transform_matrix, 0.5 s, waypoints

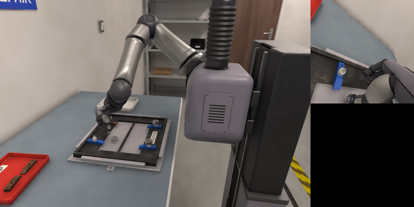R 423 -57 56, 0 0 -100, 83 -56 0, 23, tips 12 15 104, 13 64 106, 6 37 62, -9 33 55. Base. Camera 124 589 458, 15 -91 -40, -99 -16 0
matrix: 0.565 0.825 0.004 0.423 0.825 -0.565 -0.002 -0.057 0.001 0.005 -1.000 0.056; gripper: 0.023; thumb: 0.012 0.015 0.104; index: 0.013 0.064 0.106; middle: 0.006 0.037 0.062; ring: -0.009 0.033 0.055
base: 0.000 0.000 0.000

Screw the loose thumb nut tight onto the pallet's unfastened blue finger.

matrix: 0.422 0.907 0.000 0.394 0.907 -0.422 0.000 -0.073 0.000 0.000 -1.000 0.042; thumb: 0.012 0.014 0.104; index: 0.012 0.064 0.106; ring: -0.008 0.033 0.054
